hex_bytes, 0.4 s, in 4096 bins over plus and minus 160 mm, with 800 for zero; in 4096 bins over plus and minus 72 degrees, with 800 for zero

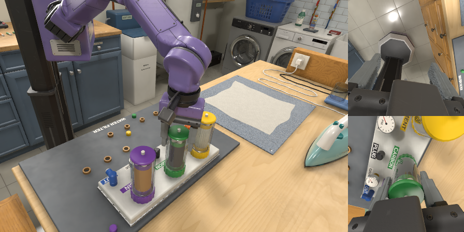R 40 362 419, 0 100 0, 98 0 -20, 54. L -61 262 1052, 0 100 0, 22 0 -97, 94. Base. Camera 509, 5 56 83, 100 -8 0

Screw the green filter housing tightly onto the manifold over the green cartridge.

7FF80080D80080DC097C7800800800800800800000800800800
